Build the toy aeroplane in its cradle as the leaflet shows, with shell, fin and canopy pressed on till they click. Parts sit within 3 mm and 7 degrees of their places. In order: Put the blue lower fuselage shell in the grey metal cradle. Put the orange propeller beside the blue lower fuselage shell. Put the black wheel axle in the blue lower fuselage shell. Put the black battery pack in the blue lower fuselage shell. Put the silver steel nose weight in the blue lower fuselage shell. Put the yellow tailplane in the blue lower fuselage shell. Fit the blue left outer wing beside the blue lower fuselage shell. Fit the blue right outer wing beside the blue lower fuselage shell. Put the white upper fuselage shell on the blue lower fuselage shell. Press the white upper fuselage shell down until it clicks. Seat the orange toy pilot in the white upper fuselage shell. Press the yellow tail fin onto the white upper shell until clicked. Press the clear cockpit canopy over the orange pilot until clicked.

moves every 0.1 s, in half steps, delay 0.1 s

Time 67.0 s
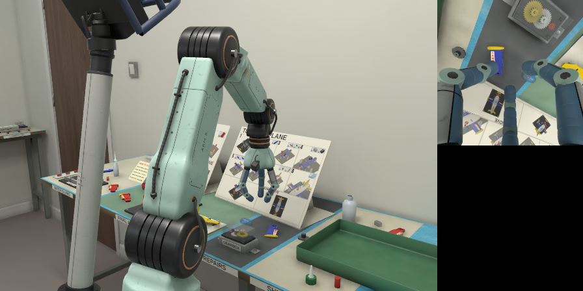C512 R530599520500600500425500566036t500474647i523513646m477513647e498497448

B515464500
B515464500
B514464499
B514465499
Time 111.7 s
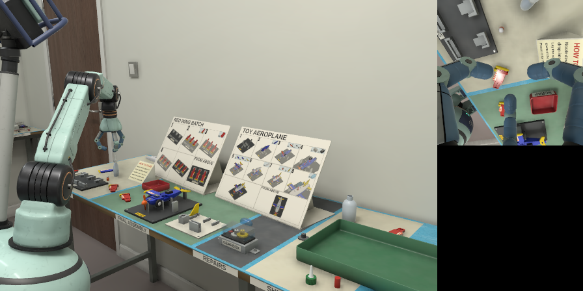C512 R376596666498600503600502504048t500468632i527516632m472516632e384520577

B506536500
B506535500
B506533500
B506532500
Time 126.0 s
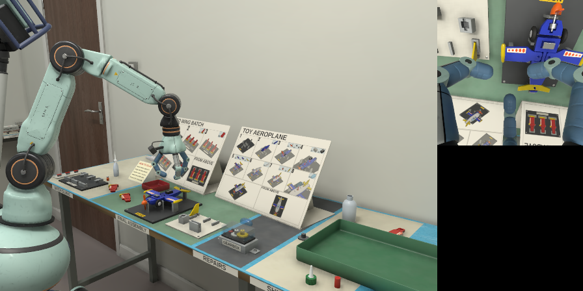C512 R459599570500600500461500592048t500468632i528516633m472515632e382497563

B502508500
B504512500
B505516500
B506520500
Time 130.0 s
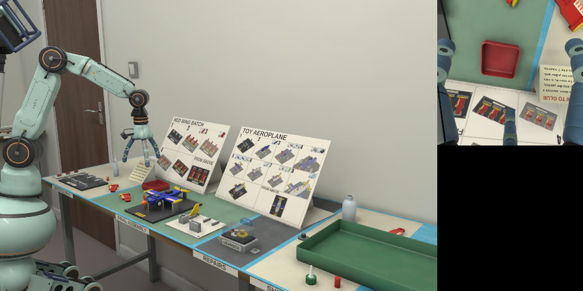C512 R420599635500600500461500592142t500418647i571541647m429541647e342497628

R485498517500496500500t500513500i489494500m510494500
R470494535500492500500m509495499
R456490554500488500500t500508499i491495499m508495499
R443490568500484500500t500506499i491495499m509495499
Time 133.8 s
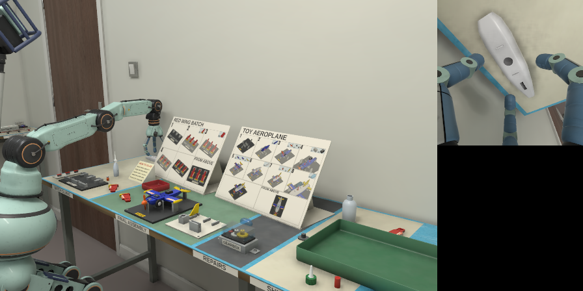C512 R407620761500600500404500527076t500454647i539523646m460523647e360565688

Re498478498
Re498472498
Re500470500
Re500468500
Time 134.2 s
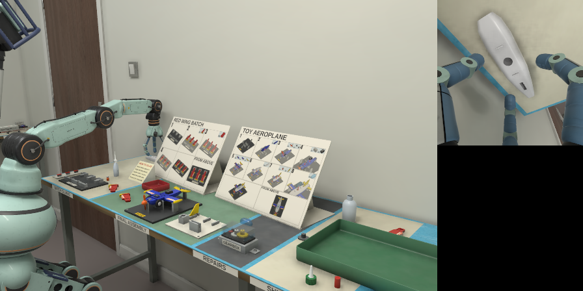C512 R407621761500600500404500527076t500454647i539523646m460523647e360561688

Re500464500
Re500462500
Re502462502
Re502464502
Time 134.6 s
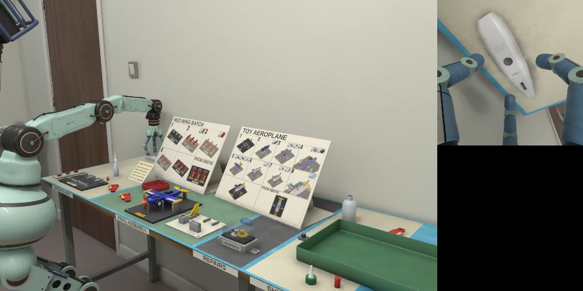C512 R407621761500600500404500527076t500454647i539523646m460523647e360553688

Re502464502
R502500500e502468502
Re502474502
R500498500e502478502
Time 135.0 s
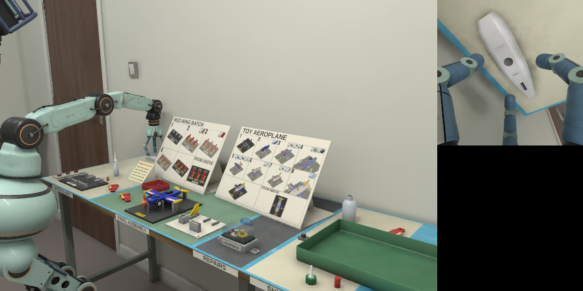C512 R407621761500600500404500527076t500454647i539523646m460523647e360546689

R500498500e500486502
hold
hold
hold
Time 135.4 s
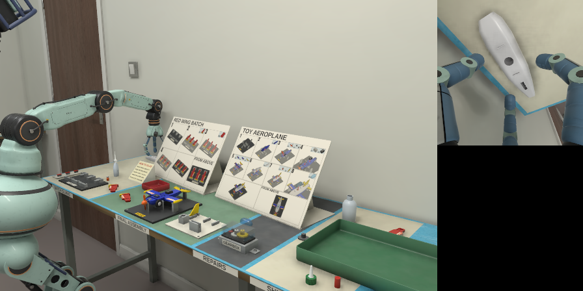C512 R407621761500600500404500527076t500454647i539523646m460523647e361543689

hold
hold
R506508504
R510518506
R508520504
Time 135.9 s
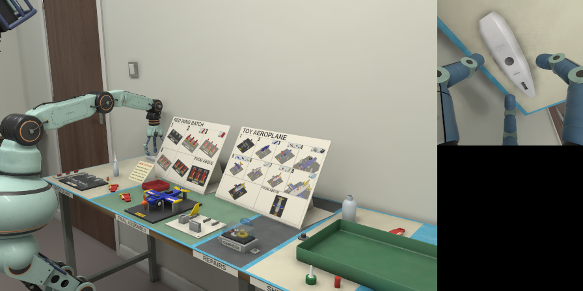C512 R407621762500600500404500527076t500454647i539523646m460523647e361545689

R502512502500500498500t500501500i499499500m501499500
R500510500t500505499i495497499m506497499
R500514500t500501500i500499500m501500500
R500524500t500504500i495497500m505497499
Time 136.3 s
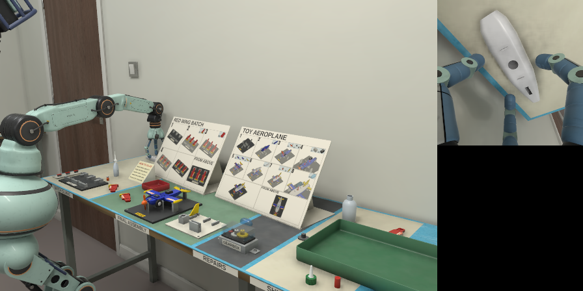C512 R408624762501600500404501527073t500456646i538522646m462522647e361549690

R500526500t500499500i501501500m499501500
R500518500t500499500i501501500
hold
hold
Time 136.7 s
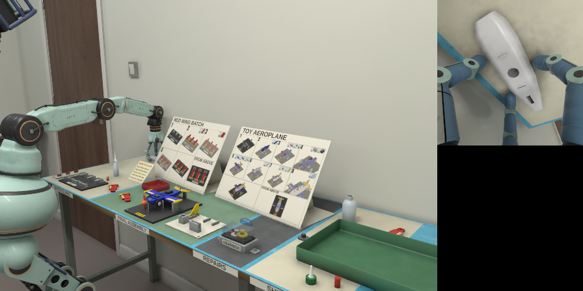C512 R408629762500600500404500527070t500456646i537522646m463522646e362551690

Rt500505500i496498500m504497500
hold
Rt500505500
Rt500505500i496498500m504498500
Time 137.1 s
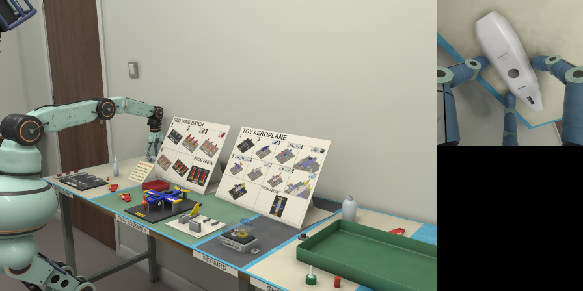C512 R408629762501600500404500527064t500460646i535520646m466520647e362551690

Rt500505500i496498500m504498500
Rt500505500i496498500m504498500
Rt500505500i501500500m504498500
Rt500501500i499499500m502499500
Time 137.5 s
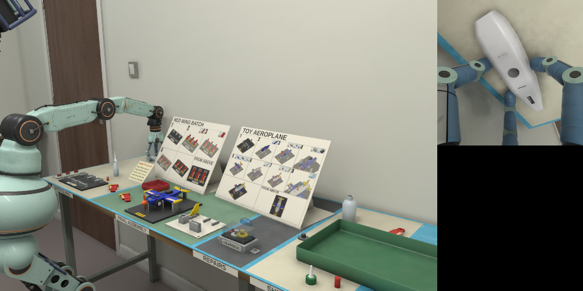C512 R408629762501600500404501527056t500466647i532519646m469518647e362551690

Rt500503499i493496498m506497498
Rt500506498i489494497m509495497
R500498500t500508498i488493497m511494497
R500490500
R500482500t500505498i488494497m510498497
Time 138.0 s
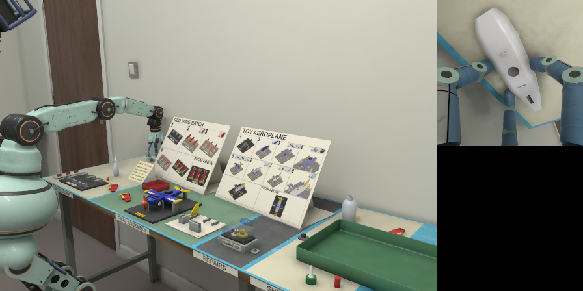C512 R408629762501600500404501527051t500469646i532518646m471515646e362551690

R500476500i487494497
R500474500t500503499m509500498
R500474500
R500476500m509501498
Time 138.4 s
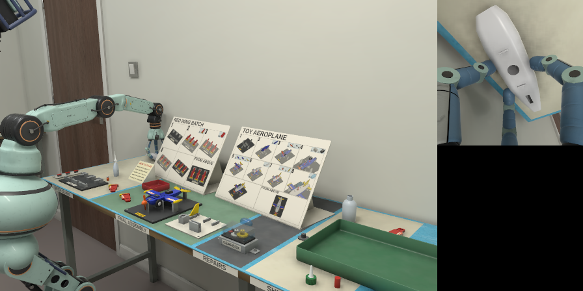C512 R408624762501600500404501527049t500471645i533517646m472514645e361548690

R500486500
Ri487495496
R500500500
hold
R498498498
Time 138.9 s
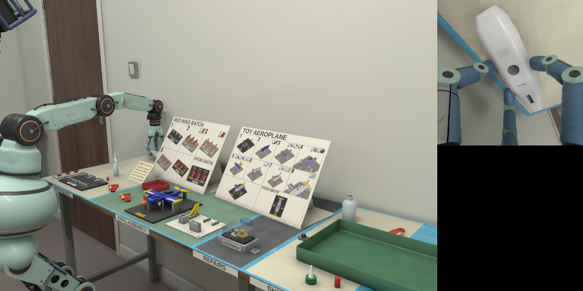C512 R408621762501600500404501527049t500471645i533518646m473514646e361547690

R489488487500504500500t500502499
R475474475500512500500
R462458458500520500500m510501497
R450450446500524500500m510501498
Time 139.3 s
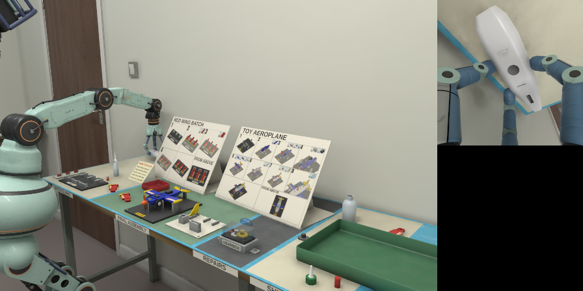C512 R406618760501600500405501531049t500471645i533517646m473514646e360536688

R441444437500526502500
R437444431498528502500m509501498
R435448429498530502500
R435456431498528502500t500501500
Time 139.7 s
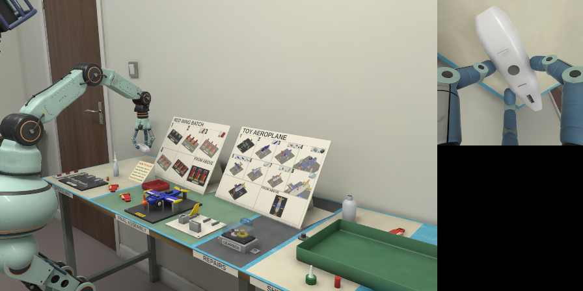C512 R394607746501600501413500549049t500471645i533518646m473515646e352509677

R437466433498528502500
R439474435498526502500
R439480435498526502500i486496496
R441484435498526500500
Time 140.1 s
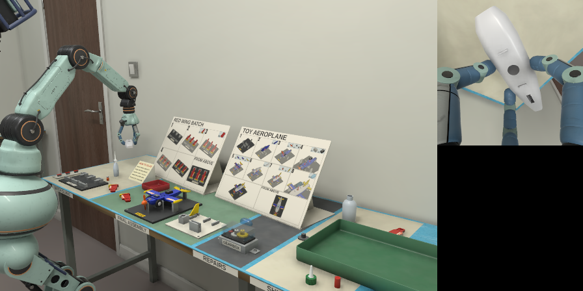C512 R379599730501600501426500568049t500471645i533518646m473515646e341489663

R441486435498524500500
R439490435498524502500
R441492437498524502500
R446492442498522502500
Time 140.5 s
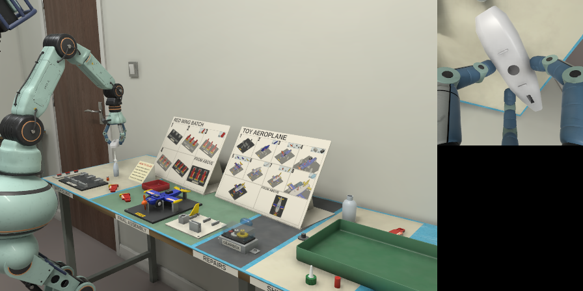C512 R367596717501600500438500579049t500471645i533518646m473515646e335481654

R458492454500516502500i485496496
R469494467500512502500
R485498483t500501500
R496500496498502502500
